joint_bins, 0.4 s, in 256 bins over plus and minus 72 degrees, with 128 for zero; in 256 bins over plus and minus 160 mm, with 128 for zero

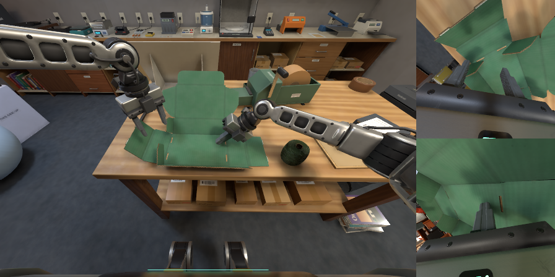R joints 62 36 -77 87 98 -55 -141, 478 -44 15, 3 65 -76, -1 -76 -65, 0. L joints 112 40 -118 99 -70 73 96, 449 178 124, -4 -7 -100, 71 -71 2, 65. Torso joints 389. Base. Head 0 49. Camera 116 0 440, 66 0 -75, 0 -100 0

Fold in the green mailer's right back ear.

128 128 128 128 128 128 128 1 119 109 123 126 126 107 192 150 127 128 128 128 128 128
